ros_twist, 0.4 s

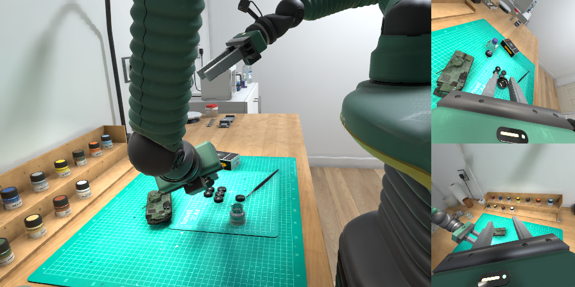R 485 -209 289, 73 48 -50, 53 -85 -3, 50. L 463 -58 88, 0 -84 -54, -89 -25 38, 30. Camera 299 510 358, 22 -92 -31, -97 -22 -5

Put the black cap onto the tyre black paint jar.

right_twist: {linear: {x: 0.017, y: 0.076, z: -0.088}, angular: {x: 0.26, y: -0.12, z: 0.12}}
right_gripper: {position: 0.050}
left_twist: {linear: {x: 0.018, y: 0.023, z: 0.071}, angular: {x: -0.23, y: 0.59, z: 0.31}}
left_gripper: {position: 0.026}
